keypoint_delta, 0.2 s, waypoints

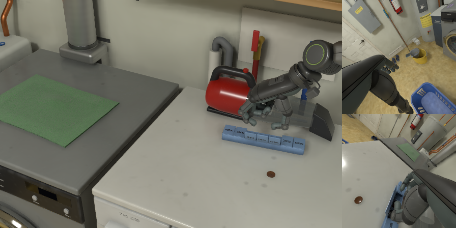R 244 703 951, 0 100 0, -95 0 31, 21, tips 20 29 128, 20 83 129, 7 52 88, -12 47 78, -26 47 70. L -538 584 185, 0 100 0, 89 0 -45, 114, tips 18 13 147, 25 -124 148, 5 -124 149, -15 -125 145, -33 -123 122. Camera 774, 0 57 82, 100 0 0

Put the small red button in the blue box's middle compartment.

R477482443508501495492501501t499493502i499507502m500500500r500500499l500500500 L499500500500501500500500500
